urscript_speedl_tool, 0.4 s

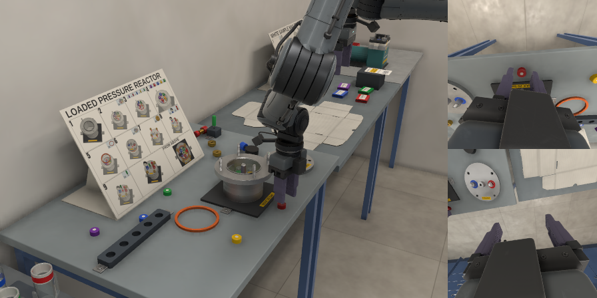R 359 410 1454, 0 100 0, 47 0 88, 94. L 165 647 1089, 0 100 0, -70 0 -72, 38. Base. Camera 1510, 0 43 90, 100 -1 0

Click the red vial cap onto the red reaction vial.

speedl(in_tool([0.000, 0.000, 0.000, 0.00, 0.00, 0.00]), a=5) # right
rq_move(0) # right
speedl(in_tool([-0.003, 0.000, 0.030, 0.00, 0.00, 0.00]), a=5) # left
rq_move(153) # left
set_base([0.000, 0.000, 0.000])
